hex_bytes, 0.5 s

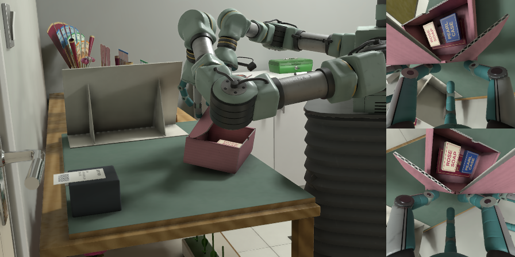R 58 244 1477, -26 91 -33, -49 -42 -76, 38, tips 0 -34 145, 19 13 144, -21 12 144. L 8 245 1331, 0 91 42, -8 42 -91, 49, tips 0 37 146, 24 -17 145, -27 -15 145. Base. Camera 439, -1 23 97, 100 4 0

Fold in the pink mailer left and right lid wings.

8007FF8018008008008E78007C78228E587A82A76385C8247FE8098028008008008E080080080085E7F9807800800800800800800
